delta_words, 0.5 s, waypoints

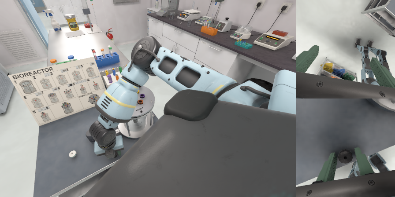R -163 604 219, 0 100 0, 96 0 27, 39. L -441 233 -242, 0 100 0, 65 0 76, 110. Base. Head -49 45. Camera 619, 0 71 70, 100 0 0

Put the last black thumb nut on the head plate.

R right 0 tipaway 0 close 26 L right 0 B500500500
